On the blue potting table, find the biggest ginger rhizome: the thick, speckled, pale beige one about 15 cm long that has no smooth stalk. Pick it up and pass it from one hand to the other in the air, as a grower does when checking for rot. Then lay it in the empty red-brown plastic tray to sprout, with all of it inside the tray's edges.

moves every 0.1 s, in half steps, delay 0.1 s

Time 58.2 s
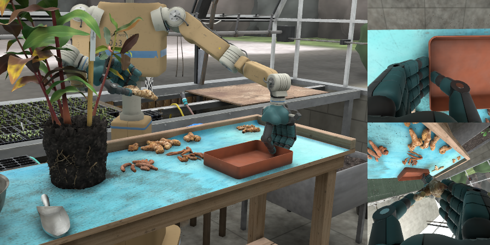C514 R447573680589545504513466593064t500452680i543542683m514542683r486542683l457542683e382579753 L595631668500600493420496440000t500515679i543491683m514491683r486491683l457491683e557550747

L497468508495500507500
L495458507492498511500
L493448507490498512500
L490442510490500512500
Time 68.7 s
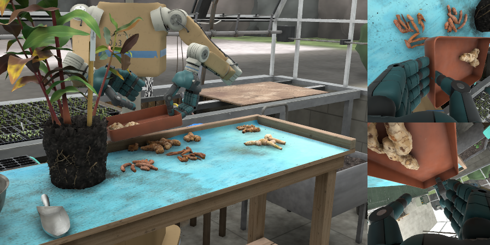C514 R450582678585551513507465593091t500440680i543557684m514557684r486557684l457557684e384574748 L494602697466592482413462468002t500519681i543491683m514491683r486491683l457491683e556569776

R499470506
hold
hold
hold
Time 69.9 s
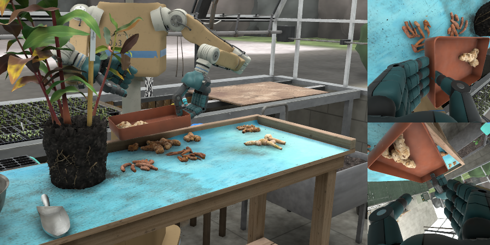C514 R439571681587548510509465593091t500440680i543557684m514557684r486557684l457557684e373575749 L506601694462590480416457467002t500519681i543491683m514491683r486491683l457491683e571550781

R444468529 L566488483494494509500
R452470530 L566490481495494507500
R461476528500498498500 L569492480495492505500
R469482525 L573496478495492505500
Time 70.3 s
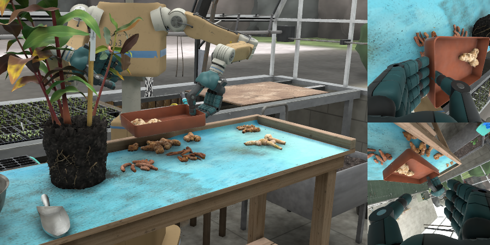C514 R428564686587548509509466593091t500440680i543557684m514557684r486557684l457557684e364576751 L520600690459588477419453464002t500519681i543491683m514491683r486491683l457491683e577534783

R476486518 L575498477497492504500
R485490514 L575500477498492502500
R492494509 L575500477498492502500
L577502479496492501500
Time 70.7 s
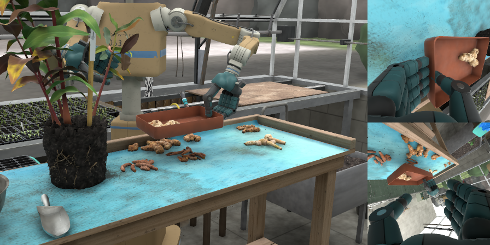C514 R424562689587547510509465593091t500440680i543557684m514557684r486557684l457557684e360577752 L537601684460588474422452460002t500519681i543491683m514491683r486491683l457491683e578530783

L577502479496494499500
L577500479498494500500
L575500479498492502500
L575502479498492502500
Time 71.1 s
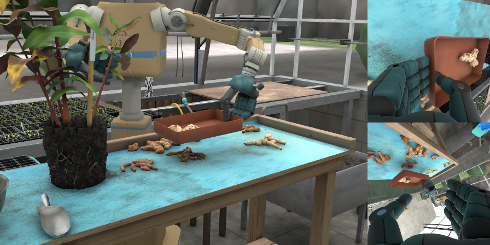C514 R424562689588547510508465593091t500440680i543557684m514557684r486557684l457557684e360577752 L554602678462588472423453456002t500519681i543491683m514491683r486491683l457491683e578532779

L575502479498492500500
L577500477496492499500
L577502477496492501500t500475487r500505499l500505499
L577502479496492499500
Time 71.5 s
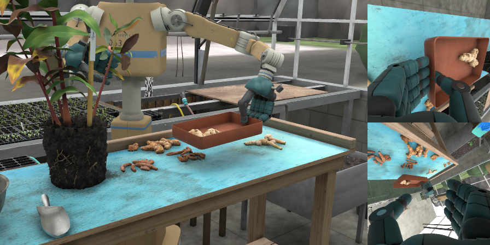C514 R424562689588547510508465593091t500440680i543557684m514557684r486557684l457557684e360577752 L571604672463588470426453452002t500519681i543491683m514491683r486491683l457491683e575536773

L574502481498492500500
L568504482498492500500
L555510487498494500500
L540514493500496500500
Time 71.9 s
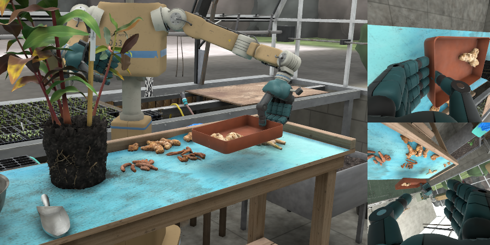C514 R424562689588547510508465593091t500440680i543557684m514557684r486557684l457557684e360577752 L588606667465588468428453448002t500518681i543491683m514491683r486491683l457491683e571539761

L525520498500496498500
L514524502500498498500
L505528505503498496500
L499528506503498494500
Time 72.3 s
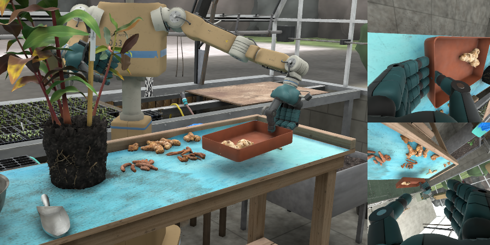C514 R424562689588547510508465593091t500440680i543557684m514557684r486557684l457557684e360577752 L594611666467589469428455447002t500518681i543491683m514491683r486491683l457491683e567540755

L497530506503500494500
L496530510503500492500
L495526507505500493500
L496526510508500491500
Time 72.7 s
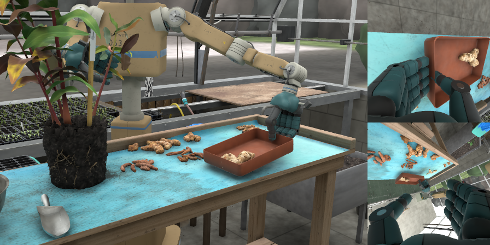C514 R424562689588547510508465593091t500440680i543557684m514557684r486557684l457557684e360577752 L594620666473593474426463444002t500518680i543491683m514491683r486491683l457491683e563543750

L495522507508500489500
L492522509509500485500
L496518510509500483500
L496518510511500486500
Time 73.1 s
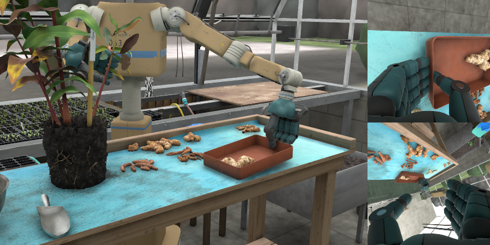C514 R424562689588547510508465593091t500440680i543557684m514557684r486557684l457557684e360577752 L595627667483597481423475442000t500516679i543490683m514490683r486490683l457490683e561547749

L497514508511500486500
L495510505511500486500
L497506508508502487500
L497502506506502491500i500507498m500507498r500507498l500507498
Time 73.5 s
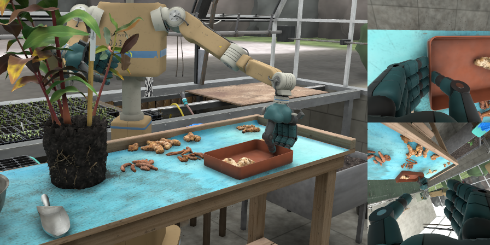C514 R424562689588547510508465593091t500440680i543557684m514557684r486557684l457557684e360577752 L595631667493599489421487440000t500514679i543490683m514490683r486490683l457490683e558549747

L497500506503500494500
L495496505503500496500
hold
L497496506
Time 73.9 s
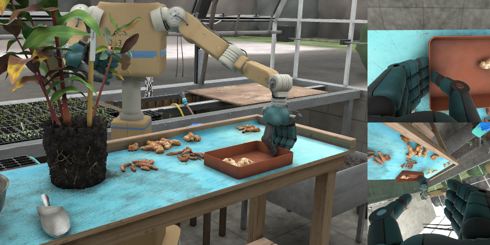C514 R424562689588547510508465593091t500440680i543557684m514557684r486557684l457557684e360577752 L595632667498600492420494440000t500514678i543491683m514491684r486491683l457491684e557550745

hold
hold
L497496506500500498500t500485493i500505498m500505498r500505498l500505498
Lt500495497i500502499m500502499r500502499l500502499
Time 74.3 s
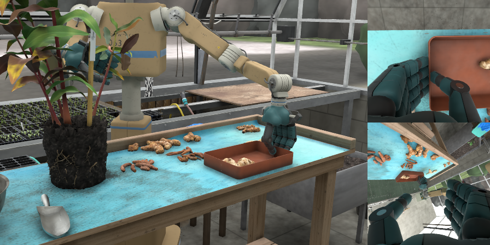C514 R424562689588547510508465593091t500440680i543557684m514557684r486557684l457557684e360577752 L595632667499600493420495440000t500514678i543491683m514491683r486491683l457491683e556550745

Lt500501500i500499500m500499500r500499500l500499500
Lt500501500i500498500m500498500r500498500l500498500
Lt500501500i500498500m500498500r500498500l500498500
Lt500502500i500497500m500497500r500497500l500497500
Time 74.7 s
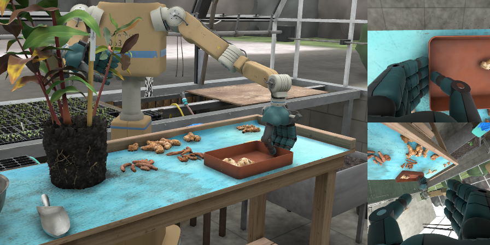C514 R424562689588547510508465593091t500440680i543557684m514557684r486557684l457557684e360577752 L595632667499600493420495440002t500516679i543489684m514489684r486489684l457489684e556550745

Lt500506500i500493500m500493500r500493500l500493500
Lt500515501i500487500m500487500r500487500l500487500
Lt500519501i500483500m500483500r500483500l500483500
Lt500521501i500481500m500481500r500481500l500481500
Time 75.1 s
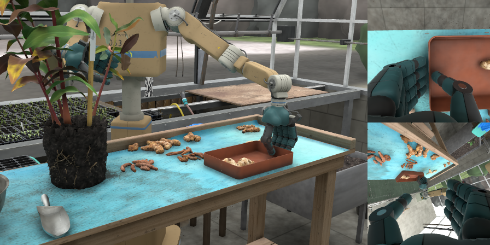C514 R424562689588547510508465593091t500440680i543557684m514557684r486557684l457557684e360577752 L595632667499600493420495440023t500526680i543477684m514477684r486477684l457477684e556550745

Lt500521501i500484500m500484500r500484500l500484500
Lt500514500i500487500m500487500r500487500l500487500
Lt500507500
Lt500503500
